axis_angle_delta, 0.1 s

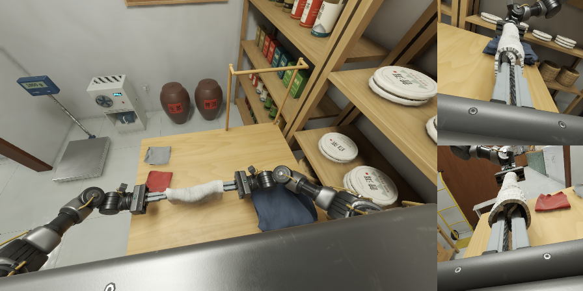R 372 -56 959, 0 100 1, 100 0 -8, 7. L 372 182 958, 0 -100 0, -100 0 8, 4. Base. Head -9 54. Camera 122 -11 1623, 58 -9 -81, -15 -99 0

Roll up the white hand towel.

right position: 0.0 0.0 0.0; rotation: -0.17 0.98 0.00 1.6; gripper: 0.4
left position: 0.0 0.0 0.0; rotation: -0.17 0.98 0.00 1.6; gripper: 0.3
head: -0.1 0.0
